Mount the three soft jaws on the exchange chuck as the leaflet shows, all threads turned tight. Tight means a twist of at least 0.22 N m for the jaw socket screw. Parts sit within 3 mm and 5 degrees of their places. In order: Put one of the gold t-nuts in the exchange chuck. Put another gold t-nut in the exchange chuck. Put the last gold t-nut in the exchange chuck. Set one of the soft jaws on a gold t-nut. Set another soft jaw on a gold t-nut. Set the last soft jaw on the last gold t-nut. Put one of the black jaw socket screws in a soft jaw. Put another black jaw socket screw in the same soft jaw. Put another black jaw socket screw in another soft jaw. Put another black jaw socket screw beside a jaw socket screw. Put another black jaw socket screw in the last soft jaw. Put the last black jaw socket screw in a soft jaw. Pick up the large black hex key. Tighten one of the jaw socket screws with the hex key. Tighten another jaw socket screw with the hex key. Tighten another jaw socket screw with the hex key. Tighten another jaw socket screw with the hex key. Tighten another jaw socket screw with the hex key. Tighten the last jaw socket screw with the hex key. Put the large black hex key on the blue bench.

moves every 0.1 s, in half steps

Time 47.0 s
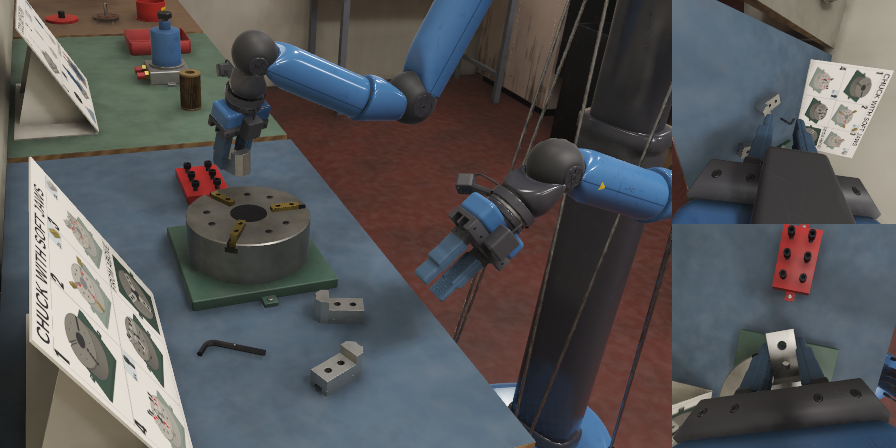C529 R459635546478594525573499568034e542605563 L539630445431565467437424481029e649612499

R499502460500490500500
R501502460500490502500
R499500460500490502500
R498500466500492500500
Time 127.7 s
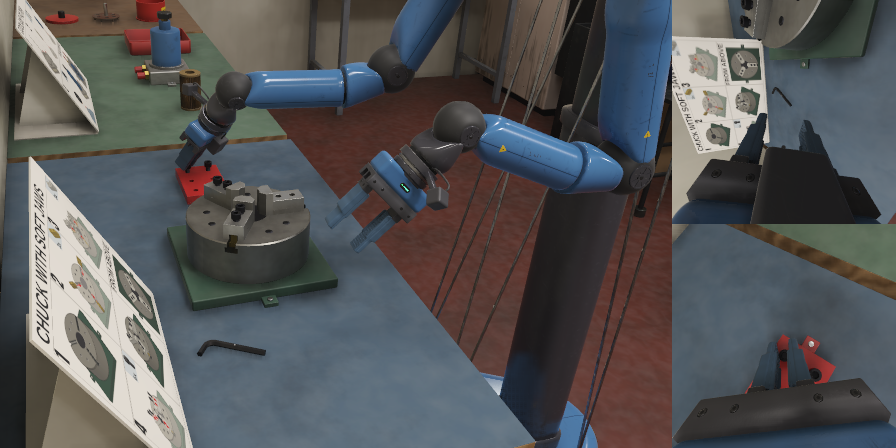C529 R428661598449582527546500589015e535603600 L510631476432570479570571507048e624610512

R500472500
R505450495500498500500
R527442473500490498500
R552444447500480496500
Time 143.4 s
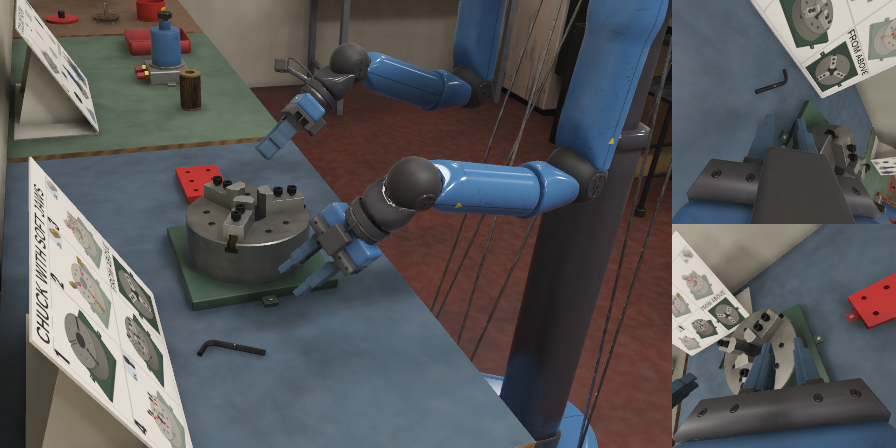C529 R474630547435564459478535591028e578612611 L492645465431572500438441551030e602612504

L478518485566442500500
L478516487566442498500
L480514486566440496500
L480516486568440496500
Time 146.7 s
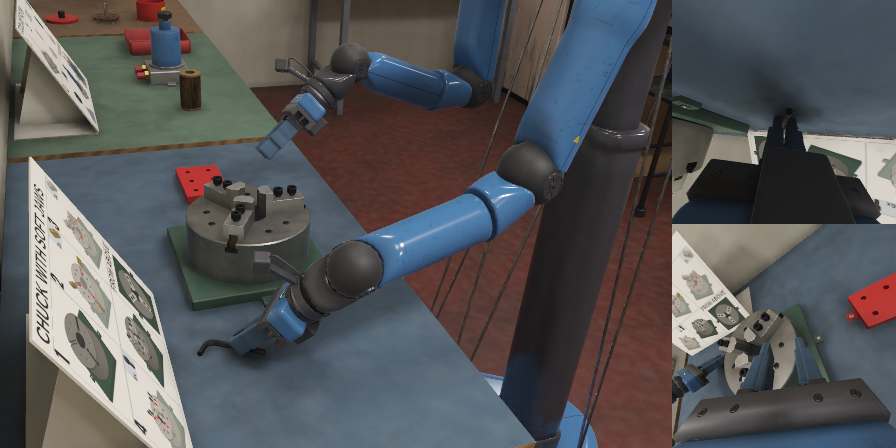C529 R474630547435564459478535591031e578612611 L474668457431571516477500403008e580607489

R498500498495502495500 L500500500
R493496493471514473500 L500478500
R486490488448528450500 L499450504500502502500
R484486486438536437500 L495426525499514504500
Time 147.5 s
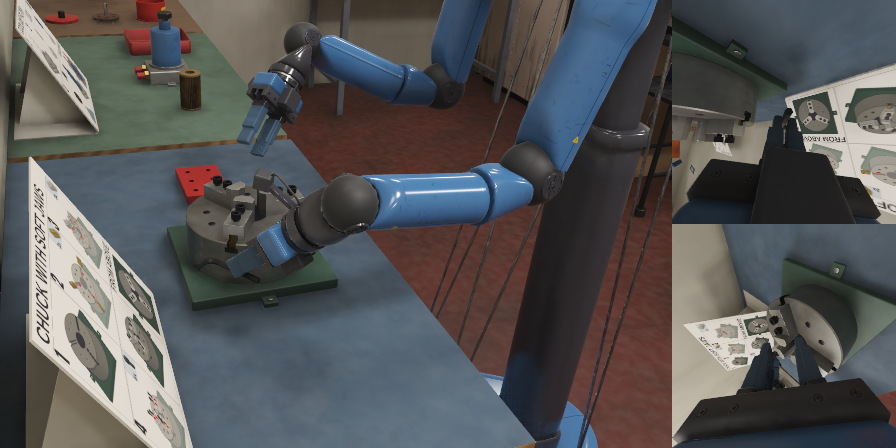C529 R469626542467566433561569539031e562611605 L471641474433565535446490416008e581608492

R484482486454536419500 L484412599495556527500
R484482486458534417500 L483422607494558535500
R486482486461532414500 L482434613493558543500
R486480488467530409500 L484450615494556549500
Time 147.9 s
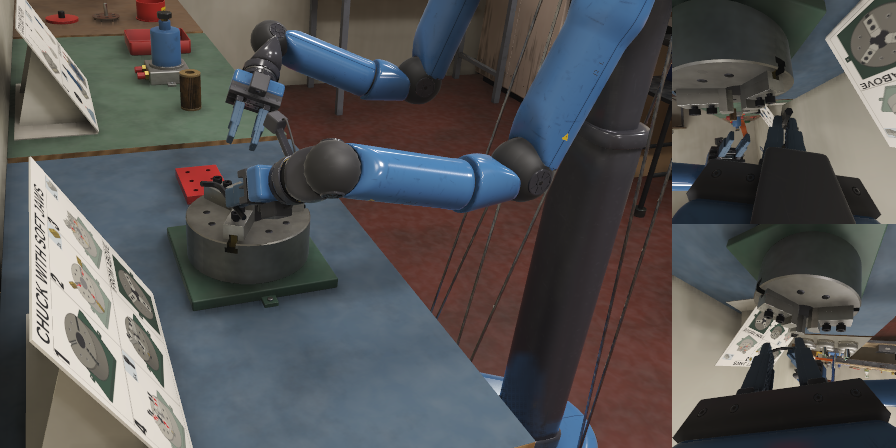C529 R466622538489557418598521501031e549609603 L467625497437550560422467446008e577607493

R484478488471528409500 L485464611496550551500
R484478488472526407500 L487474592499540544500
R484480488476522406500 L490482568500528536500
R485480490481518408500 L494488537501516522500
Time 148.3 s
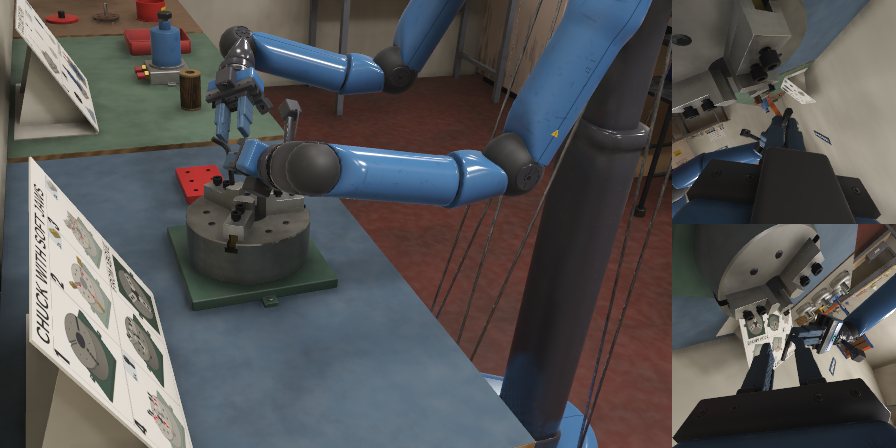C529 R462618536506543410590459487031e537604602 L465621514443534575424445466008e574606496

R485480490485514413500 L499494512
R491486493491508447500 L500498502
R500494498498502482500
hold
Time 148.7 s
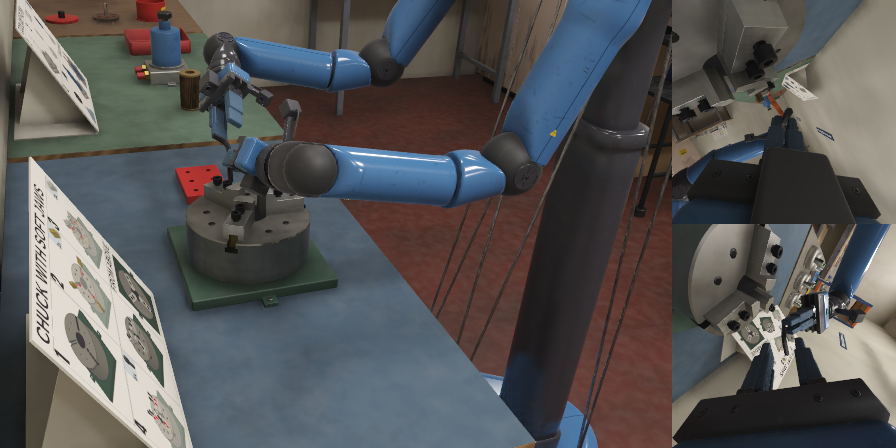C529 R460615534516531406564424486031e530600602 L465620516444532576425442468008e574606496

hold
R500500500
hold
hold
hold
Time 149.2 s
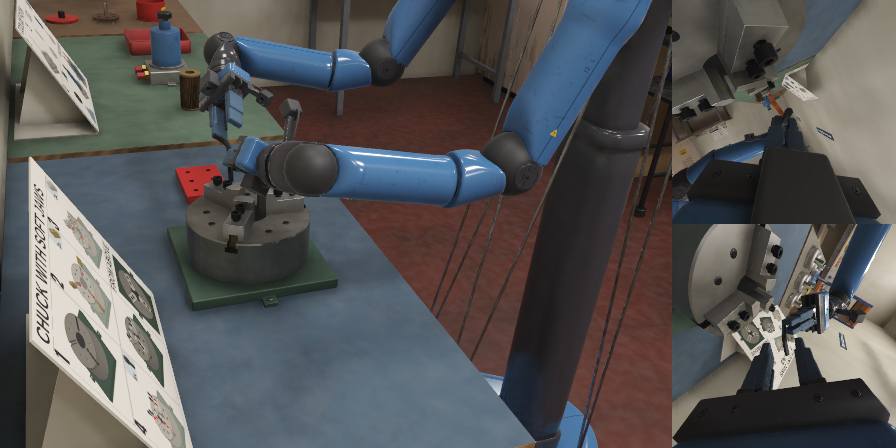C529 R460615534516531406564425486031e530600602 L465620516444532576425442468008e574606496

hold
R506506483498502500500
R510512465
R509514461
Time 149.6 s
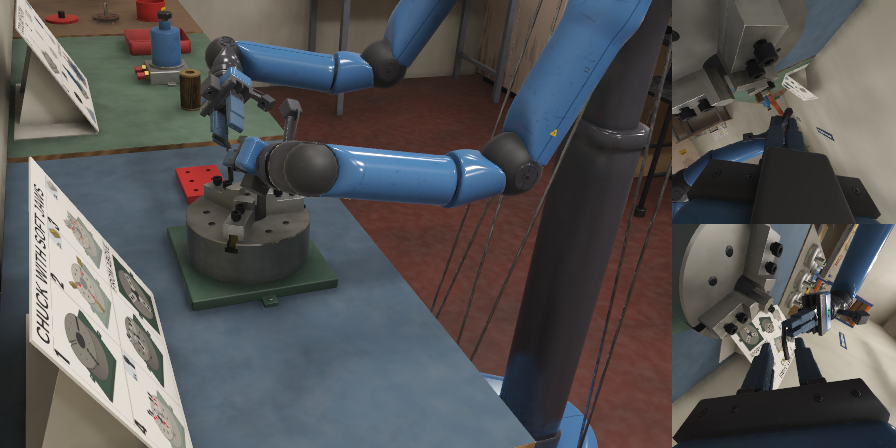C529 R461616531515531406564425486031e531601601 L465620516444532576425442468008e574606496

R508512465
R506510467
R505508473
R504504483
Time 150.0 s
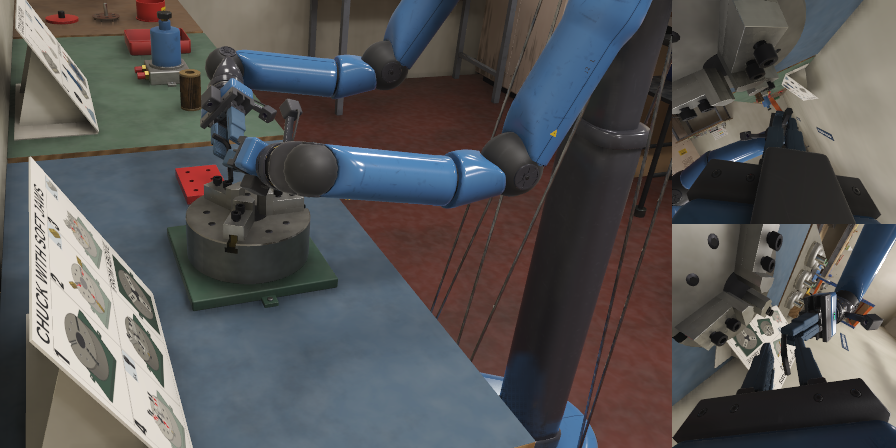C529 R462619524515531406564425486031e531600598 L465620516444532576425442468008e574606496

R501502494
hold
R500498500
hold
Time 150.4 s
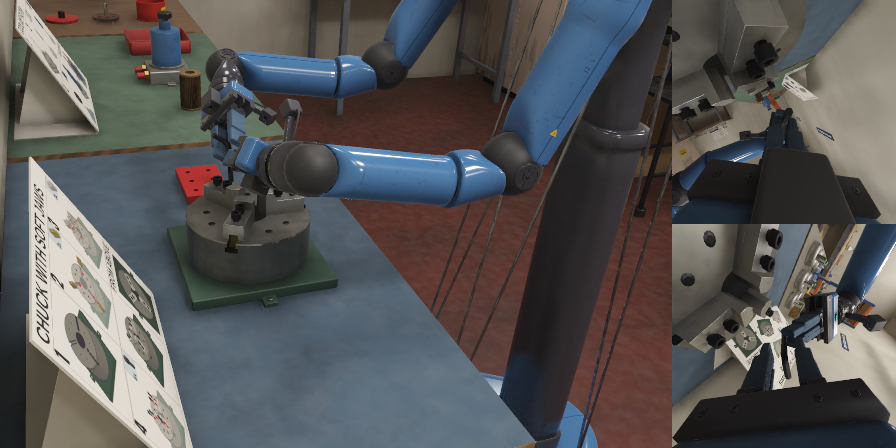C529 R463619522515531406564425486031e531600598 L465620516444532576425442468008e574606496

hold
hold
R502500500500500500469
hold
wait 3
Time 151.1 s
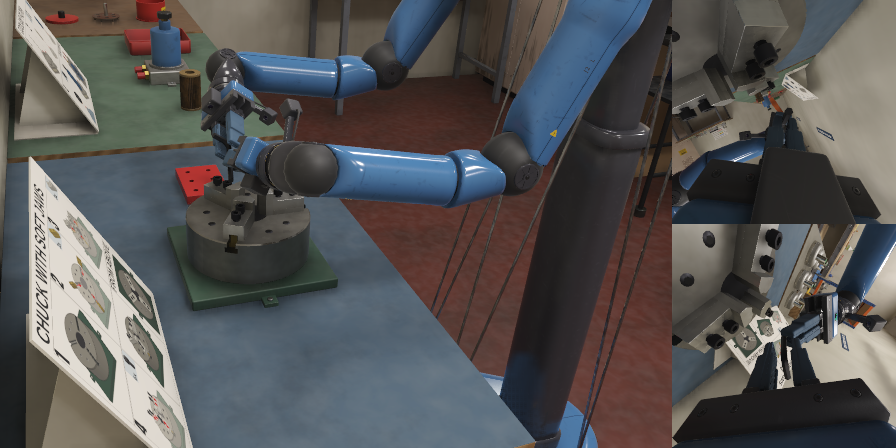C529 R463619522515531406564425486023e531600598 L465620516444532576425442468008e574606496

hold
R500498500
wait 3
L502500500500500500522
hold
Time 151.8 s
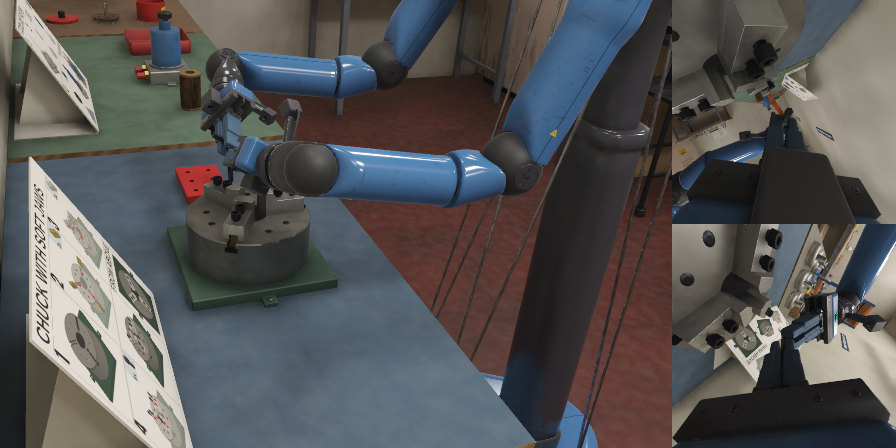C529 R463619522515531406564425486008e531600598 L465620516443532576425442468008e574606496

hold
hold
hold
hold
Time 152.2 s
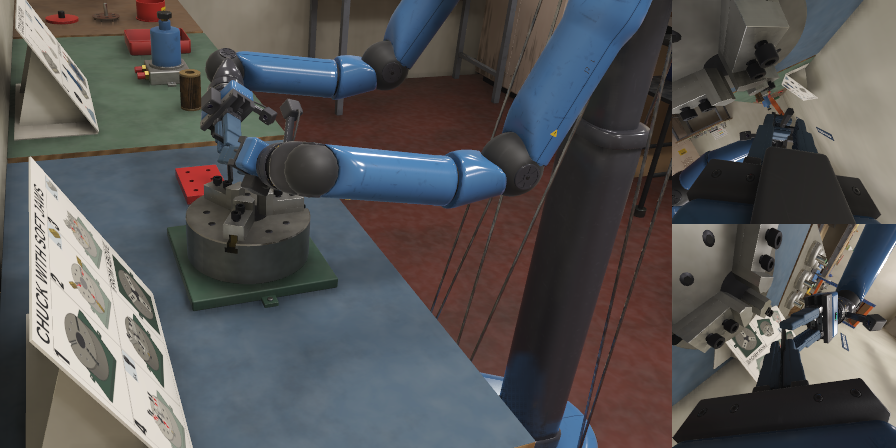C529 R463619522515531406564425486007e531600598 L465620516443532576425442468030e574606496

L507496491
L519488475
L531488458494498501500
L540492445484494500500
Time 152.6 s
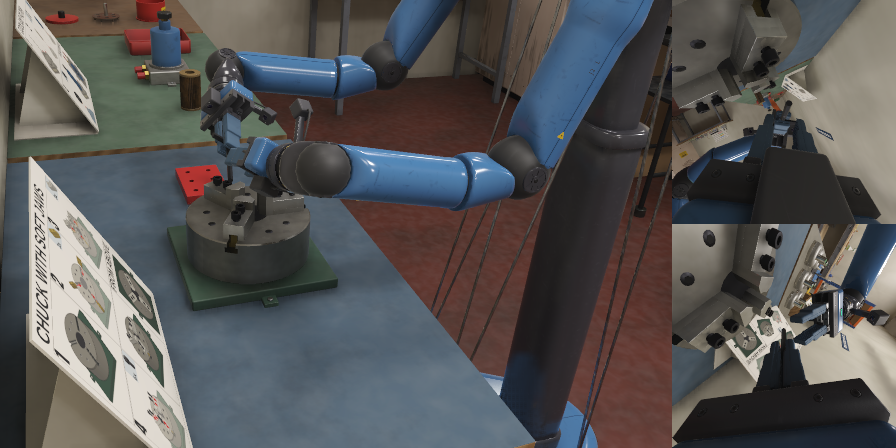C529 R463619522515531406564425486007e531600598 L470618509442534574425441469030e577607495

L545506436466488500500
L546524430444478501500
R504498498504496514500 L547534426430472501500
R507496491513488537500 L549534421424470501500
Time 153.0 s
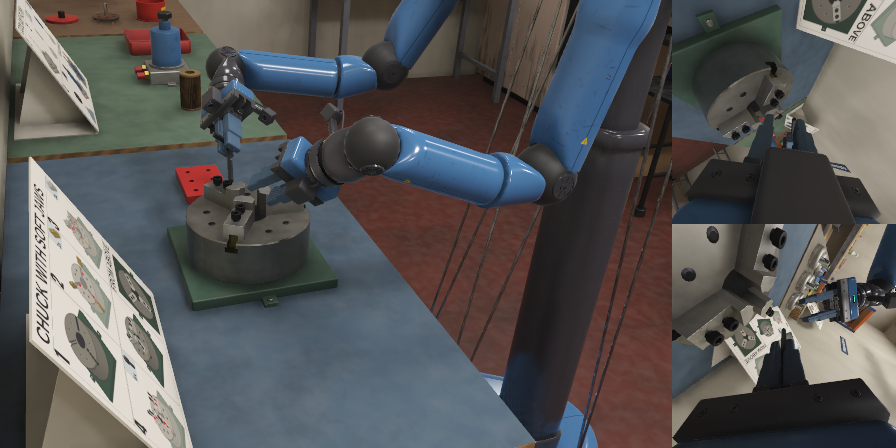C529 R463619522515532407567428486007e531600598 L479623495433557548429432482030e588610498

R510494485521478556500 L551534419424470501500
R512492480526470567500 L550530415424470503500
R511492478529462569500 L547524422428472505500
R511492478529456569500 L542518432438476506500
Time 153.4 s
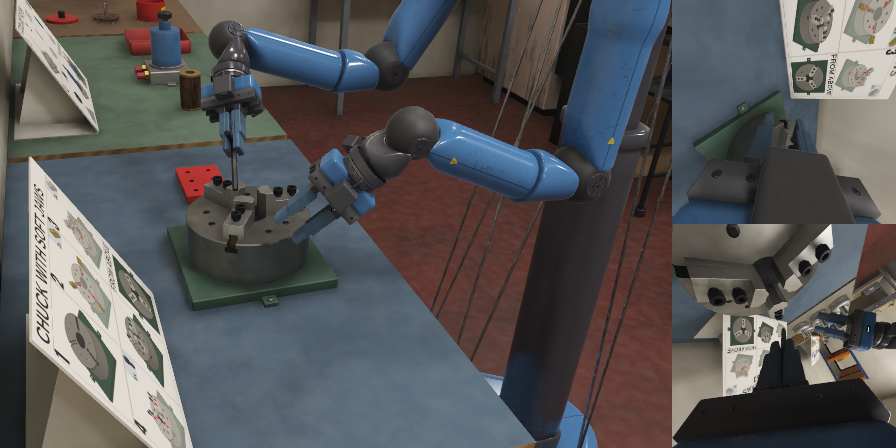C529 R465617517513559420597476498007e531600593 L491630476427567491432427510030e605612506

R512494480530450567500 L529510454456484503500
R512496480532446563500 L514504480478492503500
R510494481533440558500
R512496480535432556500
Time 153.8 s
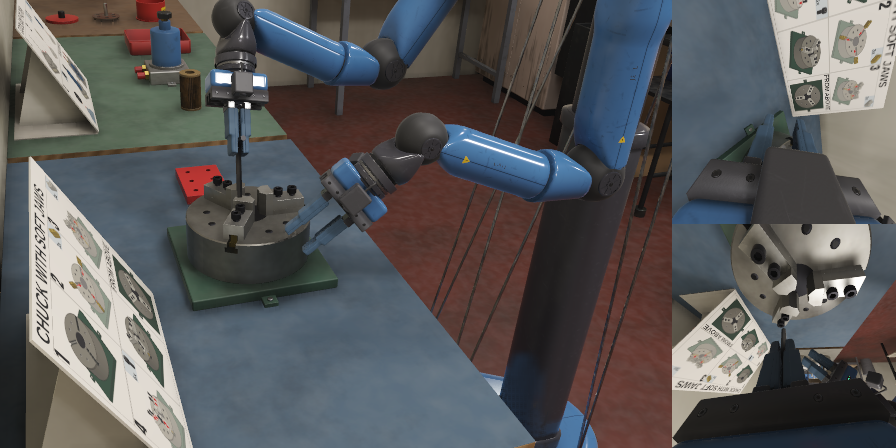C529 R468617513510582443589518541007e528596585 L493631471426564477433428516030e611612508

R512496480537426552500
R514498480538424546500 L500500500
R514498480539418540500
R514500480540414533500
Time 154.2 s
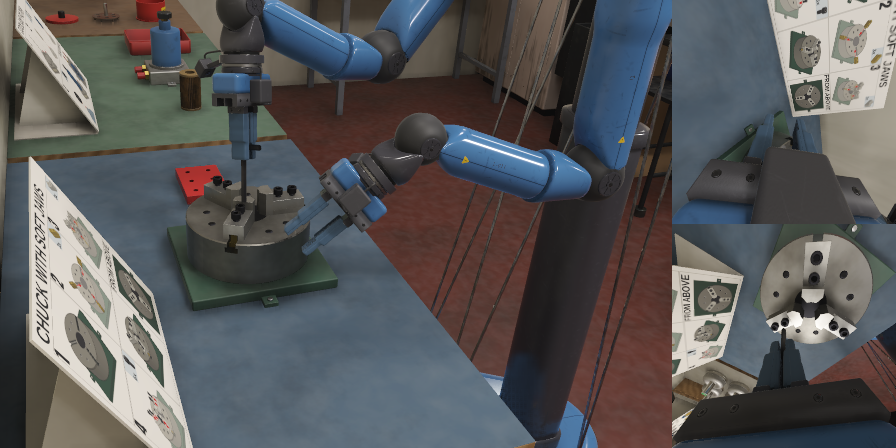C529 R471616509505597475540521589007e526589572 L493631471426564477433428516030e611612508

R512500482537422526500
R508500487532436514500
R507500493523454507500
R503498496513472504500
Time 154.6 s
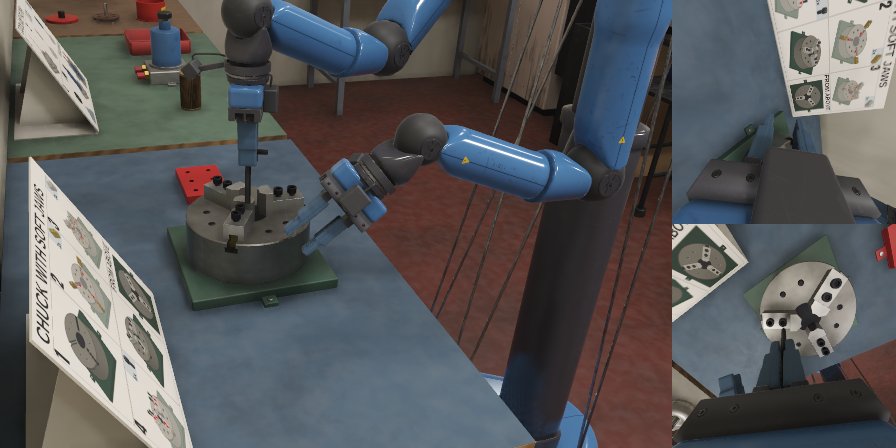C529 R472617506501600496499504600007e526582562 L493631471426564477433428516030e611612508

R502498498506486503500
R500498500502494502500
hold
R502500500
hold
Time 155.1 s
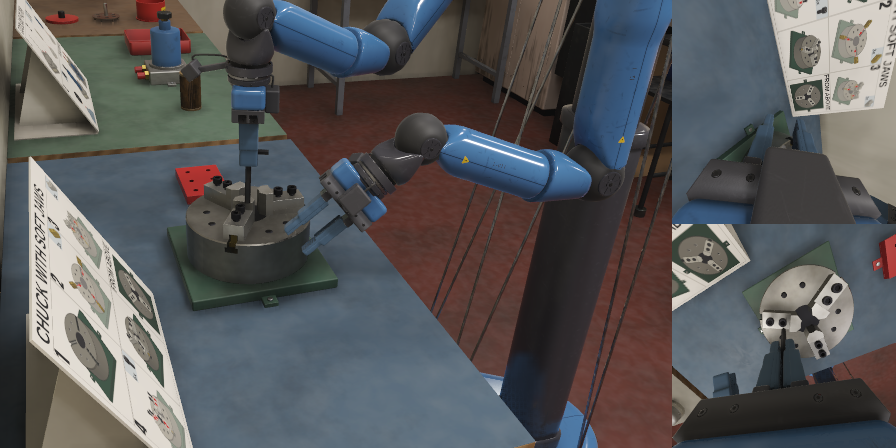C529 R473617506500600499492501600007e527581561 L493631471426564477433428516030e611612508

hold
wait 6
R494500501500514500500
R488502499502528500500
R486502498502532500500
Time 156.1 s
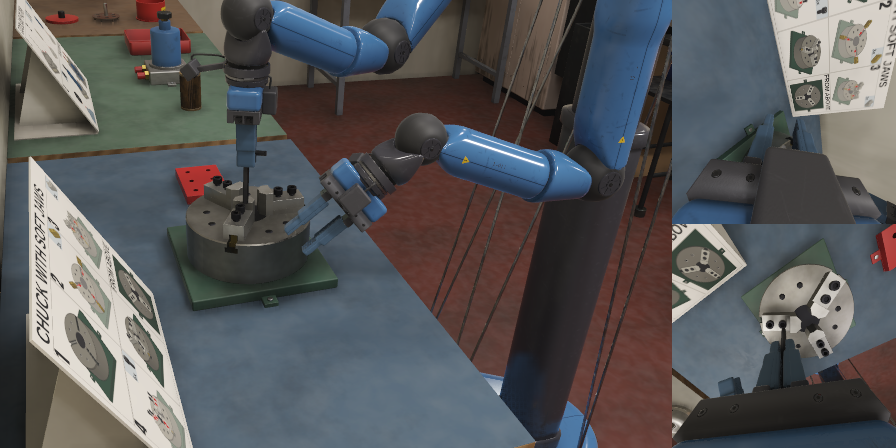C529 R471617506500600500503500600007e526580560 L493631471426564477433428516030e611612508

R488502499500530500500
R494500499498520500500
R498502500
R500504502
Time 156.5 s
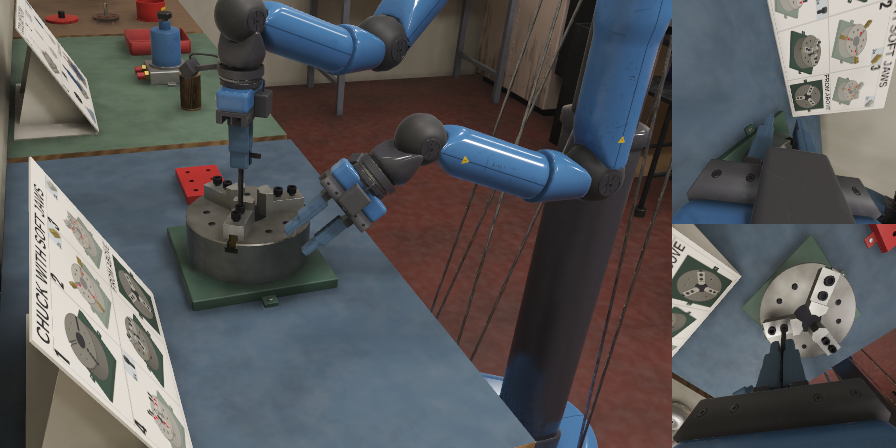C529 R470618505500600500518500598007e525579560 L493631471426564477433428516030e611612508

R500504502
R500506500
R500506500
R502506500
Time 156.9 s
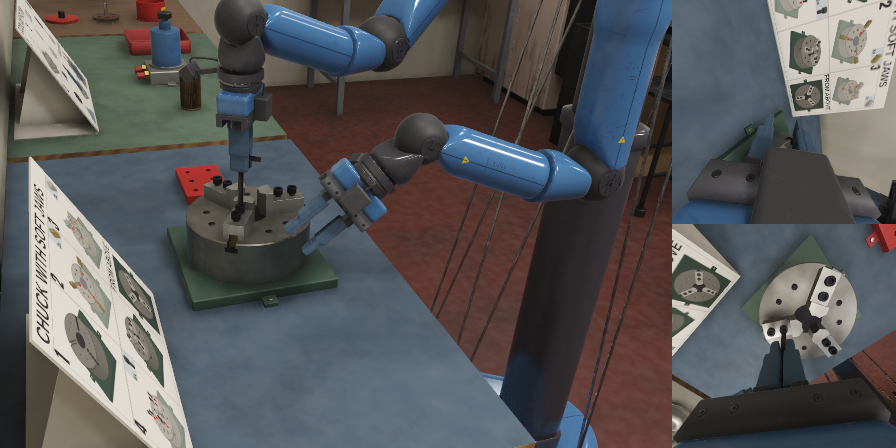C529 R470619506500600500518500598007e525580560 L493631471426564477433428516030e611612508

R502506500
hold
R500502500
hold
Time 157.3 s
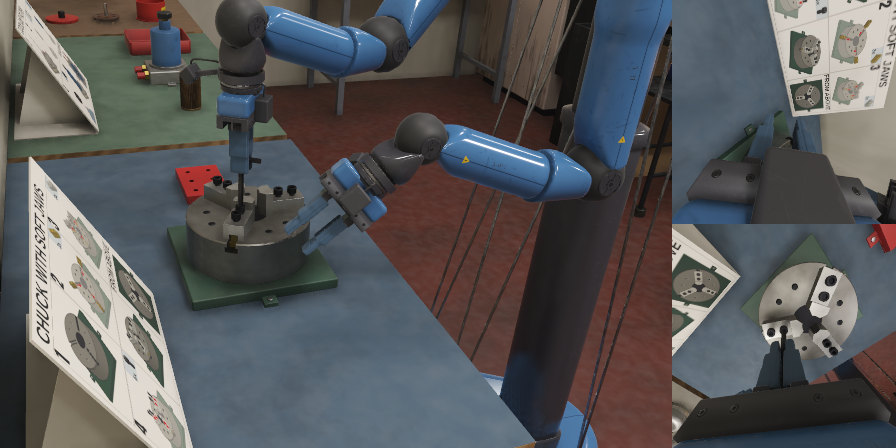C529 R470620506500600500517501598007e525580560 L493631471426564477433428516030e611612508

hold
R500500500500546500500
R500496500500594500500
R500496500500610500500
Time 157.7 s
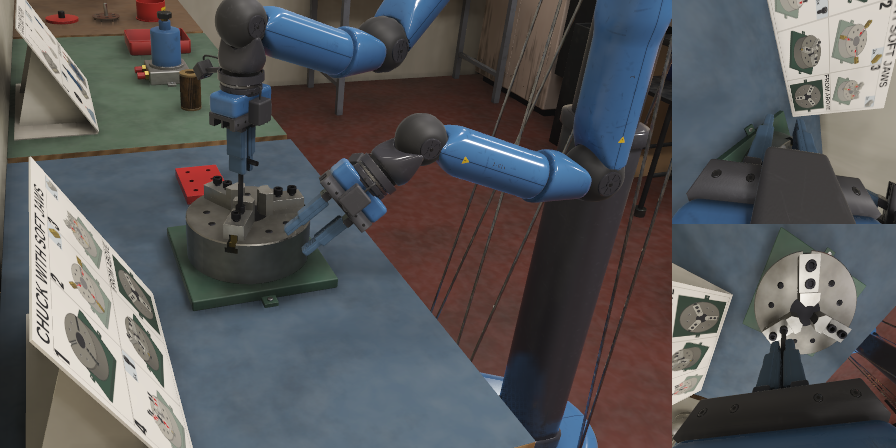C529 R470620506500600500559500581007e525580560 L493631471426564477433428516030e611612508

R500496500500610498500
R500496500500610500500
R500496500502610500500
R500498500500612500500
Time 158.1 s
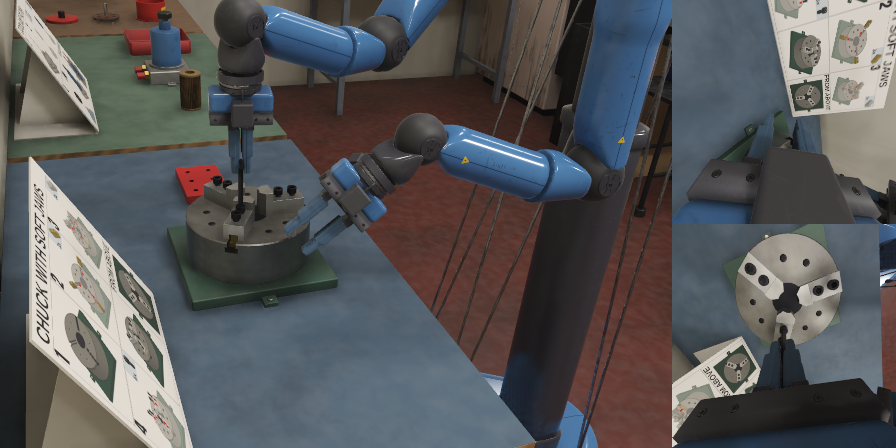C529 R470619505500600500600500509007e525580560 L493631471426564477433428516030e611612508

R500498500500612500500
R500498502500610500500
R500498502500610500500
R500498502500612500500
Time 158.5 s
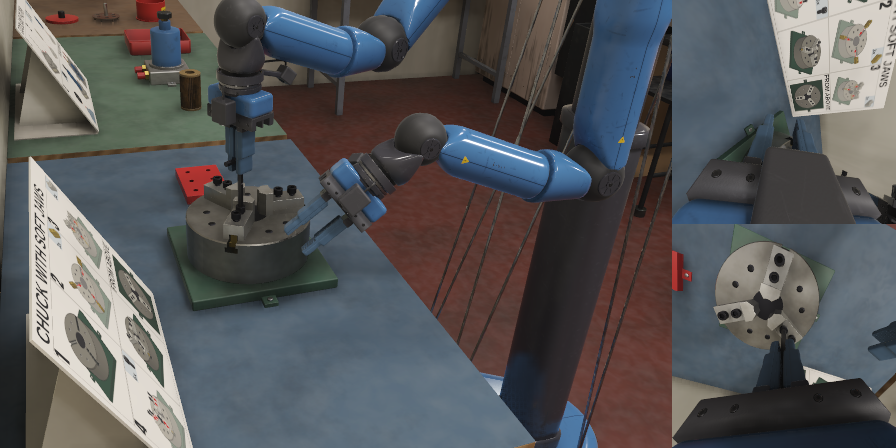C529 R469620505500600500572500431007e525580560 L493631471426564477433428516030e611612508

R500498502500612498500
R500498502500610498500
R502498500500610500500
R502498500500610500500
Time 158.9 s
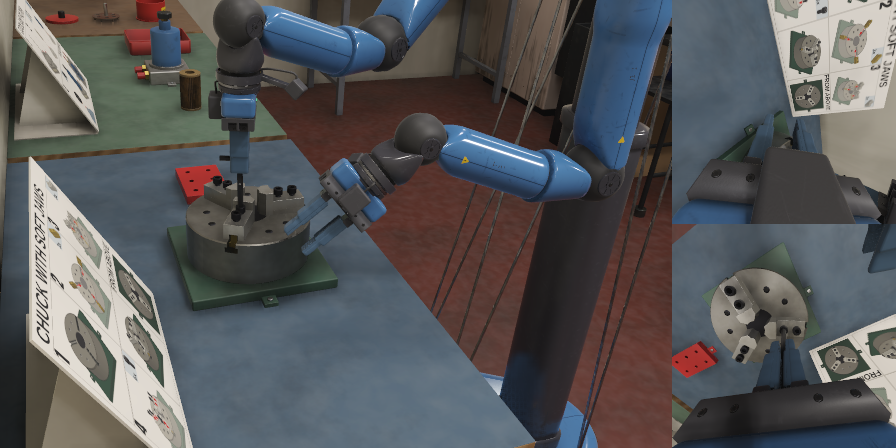C529 R469620505500600500496500400007e525580560 L493631471426564477433428516030e611612508

R502498502500612500500
R500498502500612500500
R500498500500610500500
R502498500500610500500
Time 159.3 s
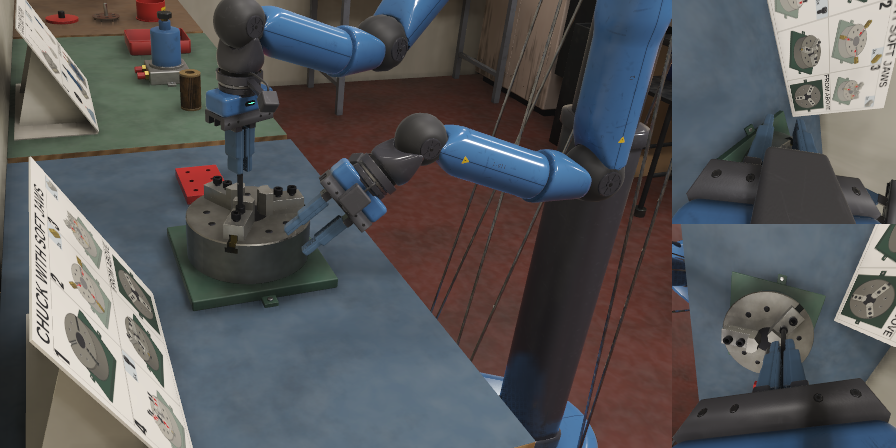C529 R469620506500600500429500429007e525579560 L493631471426564477433428516030e611612508

R502498500500610500500
R502498502498610500500
R502498502498610500500
R500498500500612500500
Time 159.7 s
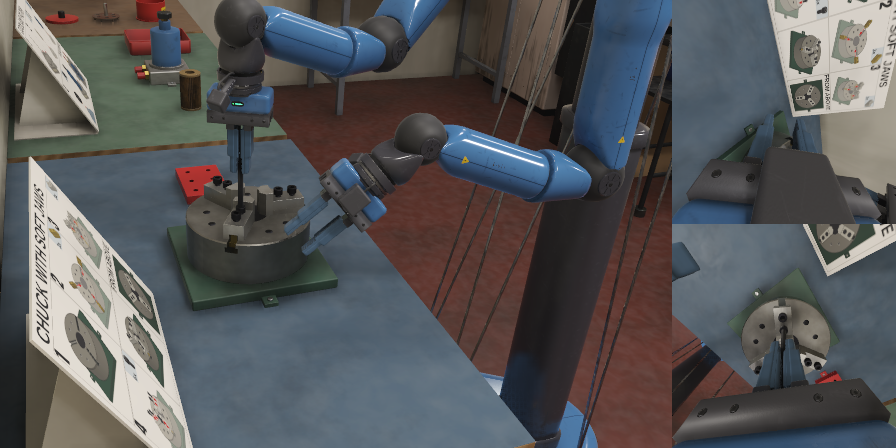C529 R470620506500600500400500506007e525580560 L493631471426564477433428516030e611612508

R500498500500604500500
R502496500500564500500
R500492500500522500500
R500488500
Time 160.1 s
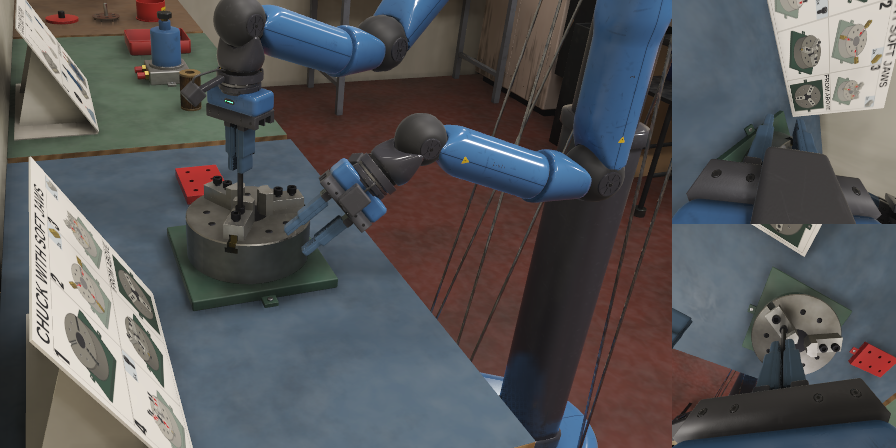C529 R469619506500600500415500553007e525580560 L493631471426564477433428516030e611612508

R500488502500492500500
R502492502500452500500
R500496500500408500500
R500500500500390500500
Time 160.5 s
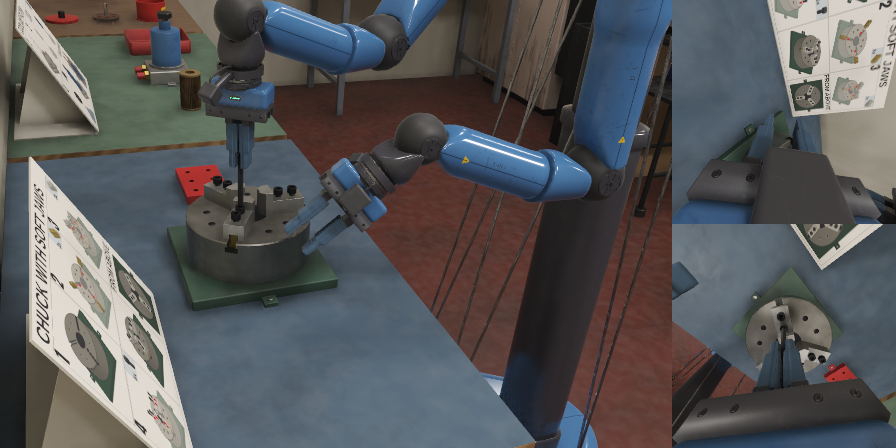C529 R469617506500600500402500519007e525579560 L493631471426564477433428516030e611612508

R500500500500388500500
R500500500500388500500
R500498500500388500500
R500498500500388500500
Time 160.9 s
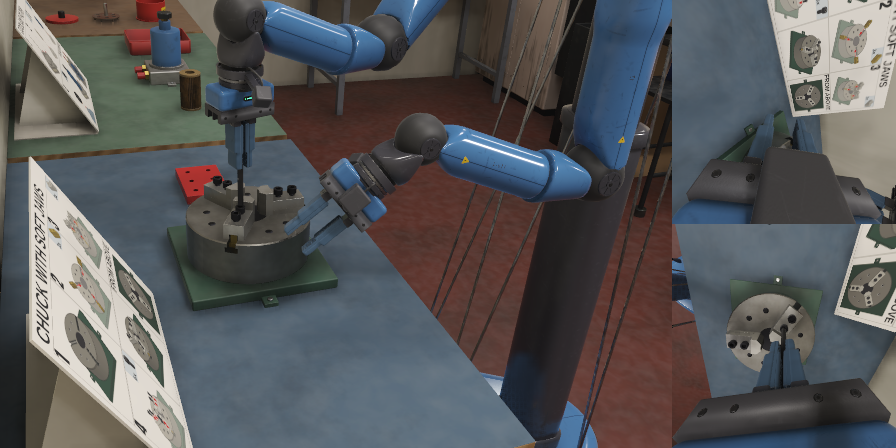C529 R469618506500600500421500438007e525579560 L493631471426564477433428516030e611612508

R500498500500388500500
R500500500500386500500
R502500500500386500500
R502500500500386500500
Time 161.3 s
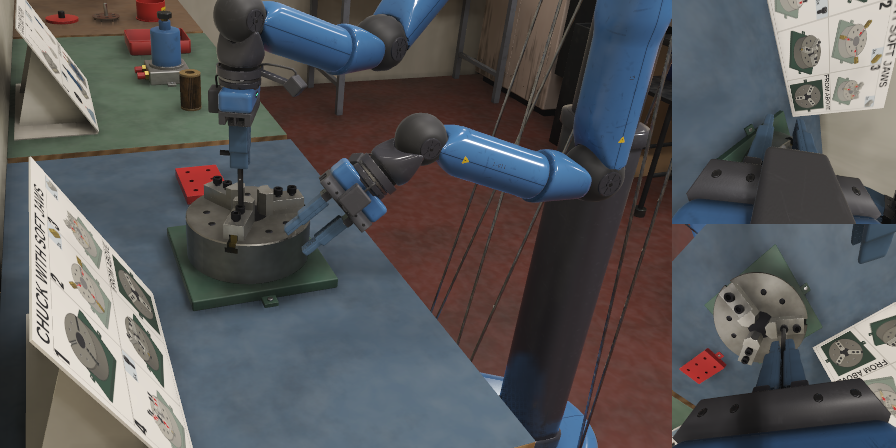C529 R469618506500600500507500400007e525579560 L493631471426564477433428516030e611612508

R502498500500386500500
R500498500502388500500
R500498500500388500500
R502500500500388500500
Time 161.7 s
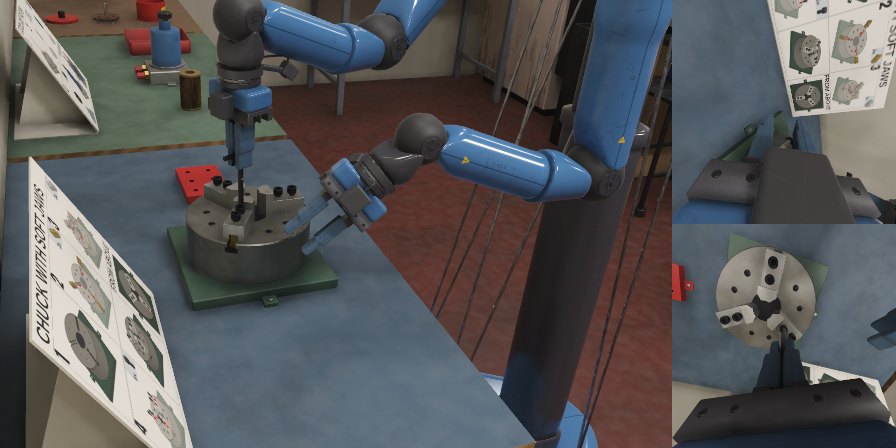C529 R469618505500600500581500441007e524579560 L493631471426564477433428516030e611612508

R502500500500388500500
R500498500500388500500
R500498500500388502500
R500500502500386502500
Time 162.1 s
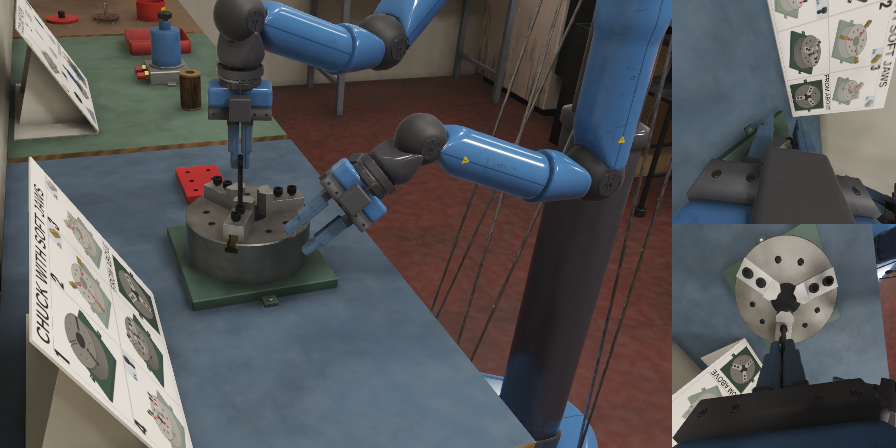C529 R470618505500600500597500523007e525579560 L493631471426564477433428516030e611612508

R502500502500386500500
R502498500500388500500
R500498500500388500500
R500498500500388500500
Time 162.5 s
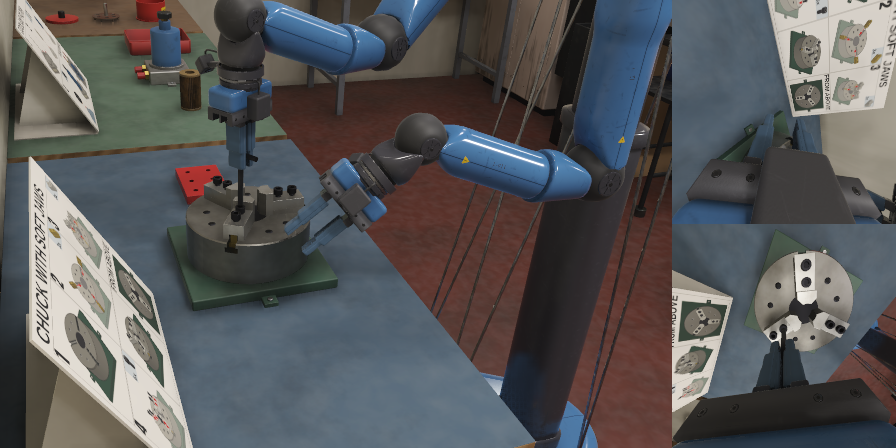C529 R470618505500600500555500583007e525579560 L493631471426564477433428516030e611612508

R500500502500392500500
R500500502500424500500
R500500500500462500500
R500502500500484500500
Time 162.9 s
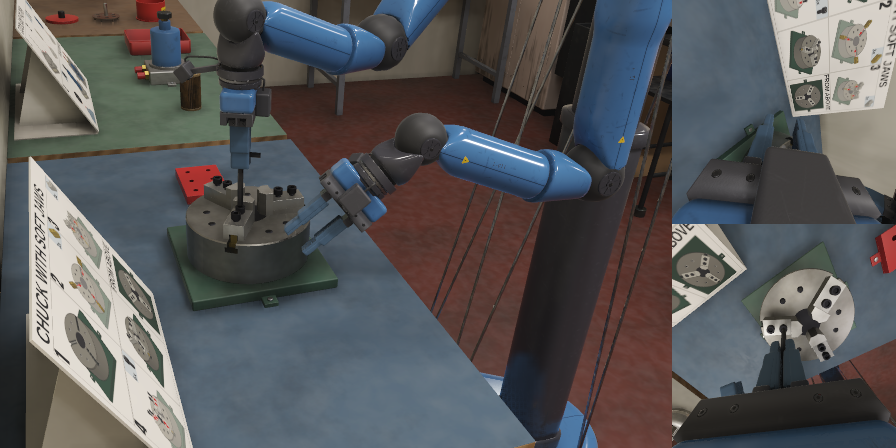C529 R470618506500600500499500600007e525579560 L493631471426564477433428516030e611612508

R502506500
R502508500
R500506500
hold
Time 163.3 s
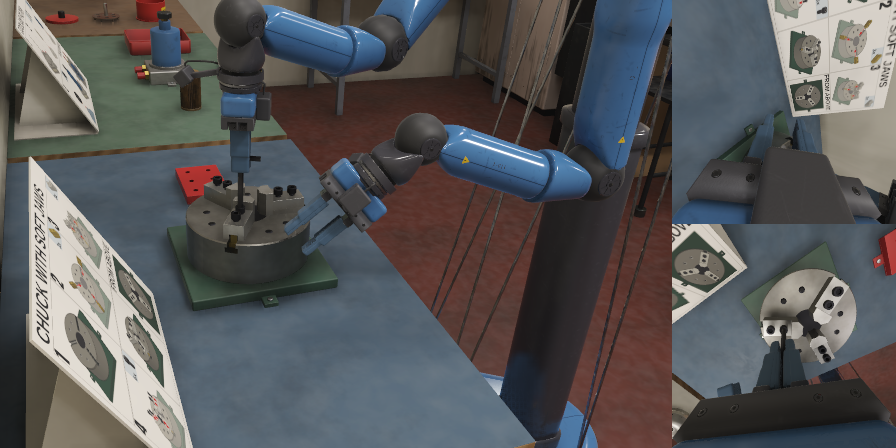C529 R470619505500600500499500600007e525580560 L493631471426564477433428516030e611612508

R500500502
hold
hold
R500500500500548500500
R500500500500598500500
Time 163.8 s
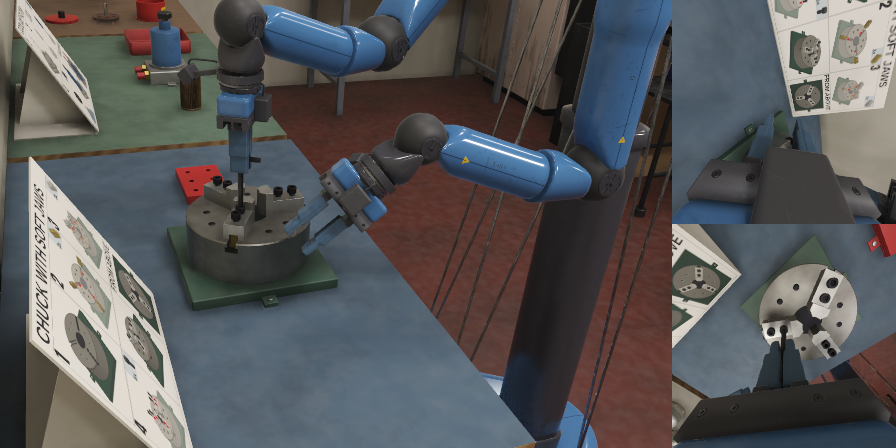C529 R470619506500600500514500599007e525580560 L493631471426564477433428516030e611612508

R500500500500614500500
R500500500500614500500
R500500500502614500500
R500500500502614500500
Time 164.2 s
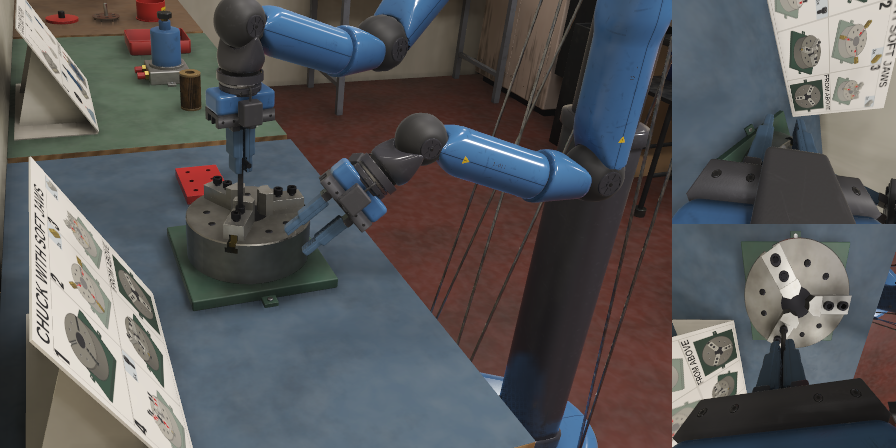C529 R470620505500600500590500544007e525579560 L493631471426564477433428516030e611612508

R500500500500614500500
R500500502500616500500
R500500502500616500500
R500500500500614500500
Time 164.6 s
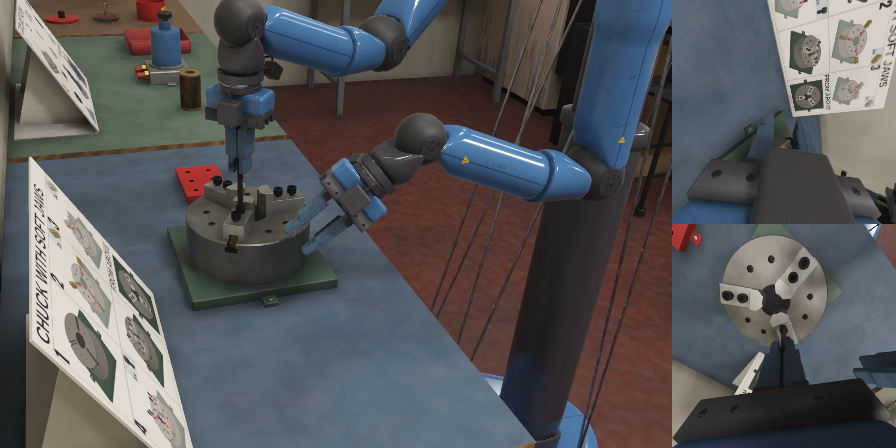C529 R469620505500600500595500468007e525580560 L493631471426564477433428516030e611612508

R500500500500614500500
R500500502500616500500
R500500502500616498500
R500500502500614498500
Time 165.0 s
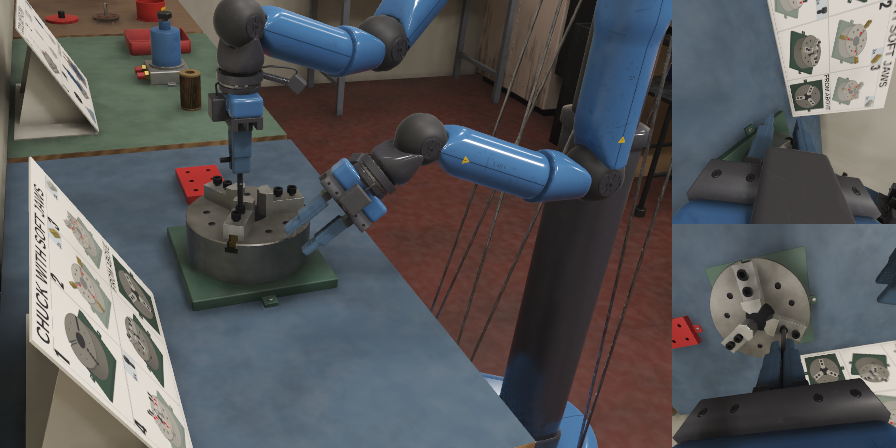C529 R469620505500600500536500407007e525580560 L493631471426564477433428516030e611612508

R502500500500614500500
R502500500500616500500
R502500500500614500500
R500500500500614498500
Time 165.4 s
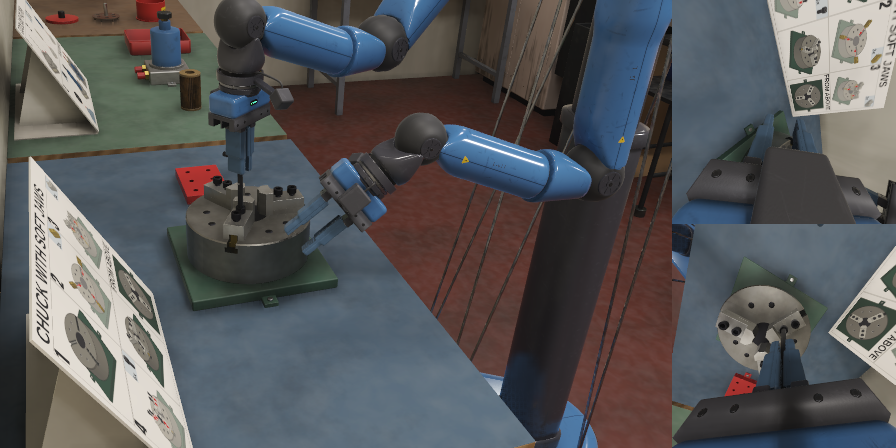C529 R469620506500600500442500419007e525580560 L493631471426564477433428516030e611612508

R500500500500616498500
R502500502500616500500
R502500500500614500500
R502500500500614500500
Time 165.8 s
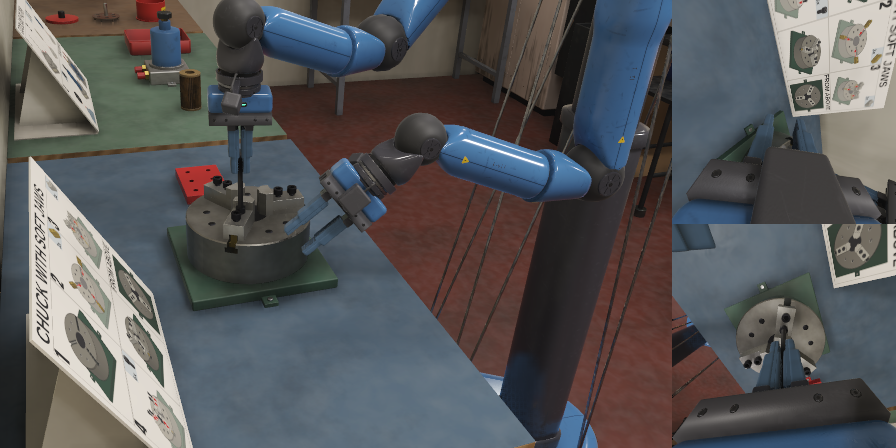C529 R469620506500600501400500493007e525579560 L493631471426564477433428516030e611612508

R502500500500616500500
R502500500498608500500
R502498500498566500500
R500494500500522500500
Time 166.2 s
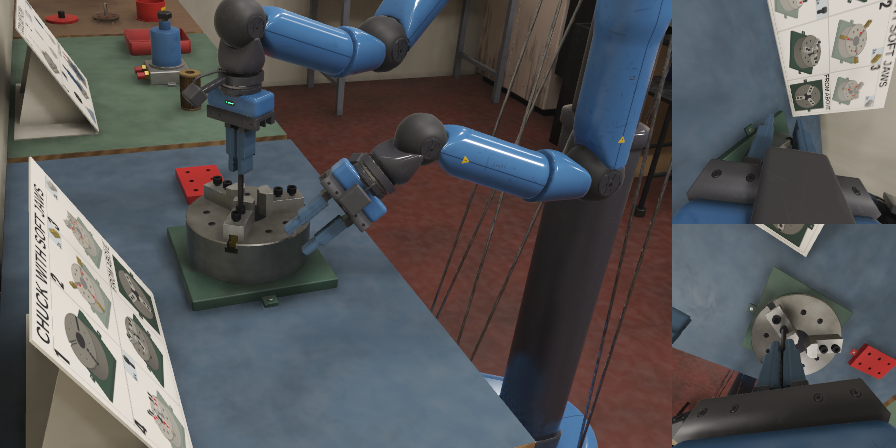C529 R470620506500600500415500553007e525580560 L493631471426564477433428516030e611612508

R500490500
R500486500500492500500
R500490500500452500500
R500496500500410500500
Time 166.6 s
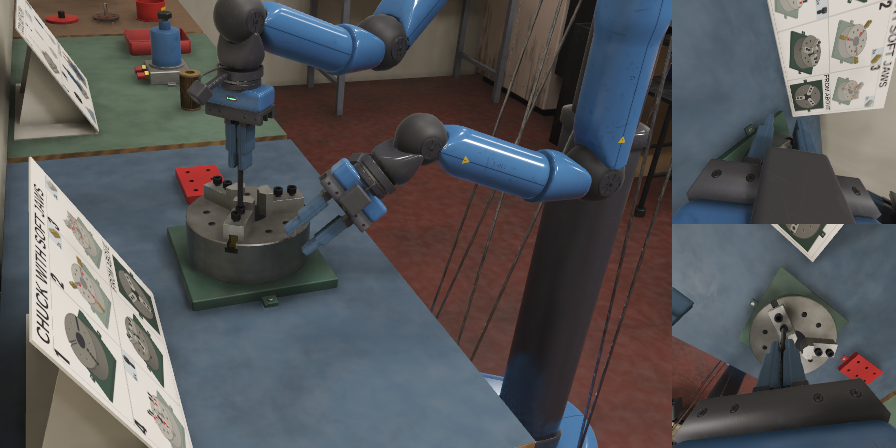C529 R469618506500600500405500530007e525579560 L493631471426564477433428516030e611612508

R500498500500390500500
R500500500500386500500
R500500500500388500500
R500500500500388500500
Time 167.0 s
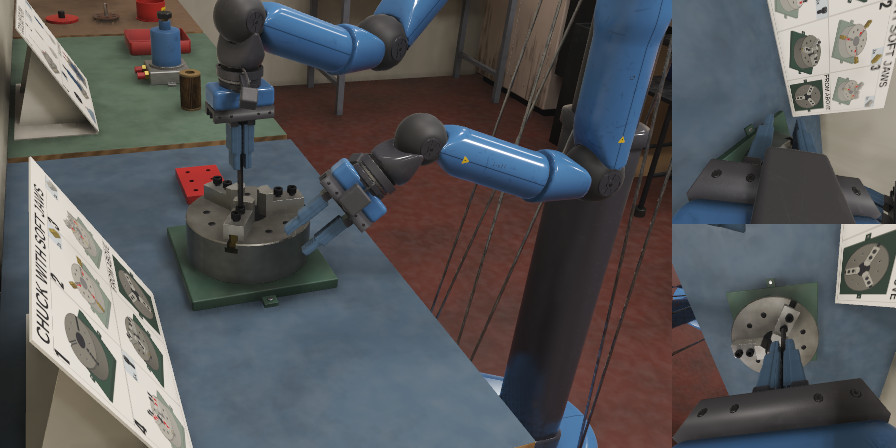C529 R469618506500600500410500457007e525579560 L493631471426564477433428516030e611612508

R500498500500388500500
R500498500500388500500
R500498500500386500500
R502500500500386500500
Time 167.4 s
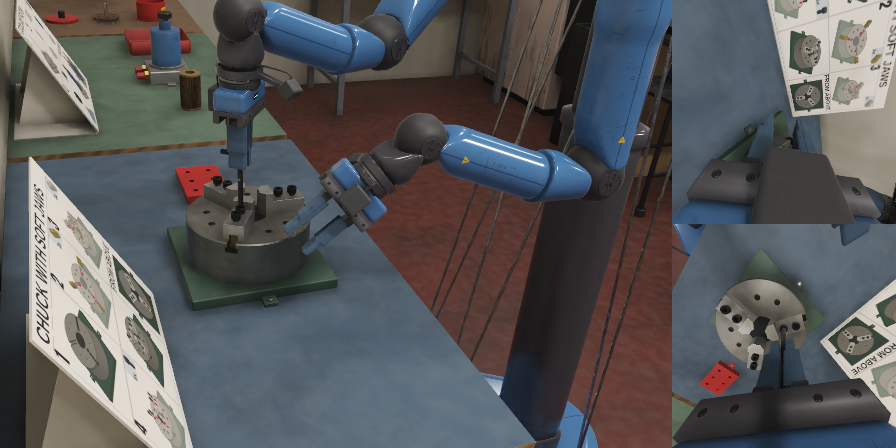C529 R469618505500600500486500401007e524579560 L493631471426564477433428516030e611612508

R502500500500388500500
R502500500500388500500
R500498500500388500500
R500498500500388500500
